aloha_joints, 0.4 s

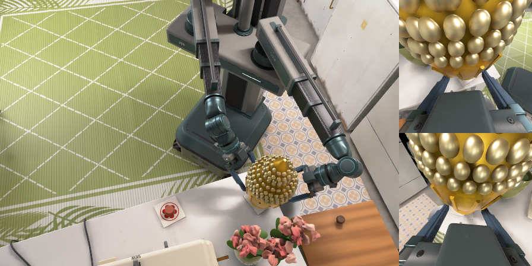R joints -38 90 110 37 -55 -54, 563 374 100, 16 74 -66, 98 -19 1, 80. L joints 50 83 106 48 -100 -98, 538 479 99, 45 -60 -66, -79 -61 1, 80. Torso joints 565. Camera 1041 439 1170, -43 -26 -86, -54 84 2
[0.872, 0.083, 0.106, 0.837, -1.739, -1.711, 1.00, -0.658, 0.090, 0.110, 0.642, -0.956, -0.934, 1.00, 0.565]

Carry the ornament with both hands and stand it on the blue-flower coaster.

[0.866, 0.082, 0.105, 0.844, -1.744, -1.713, 1.00, -0.665, 0.091, 0.110, 0.654, -0.960, -0.940, 1.00, 0.549]
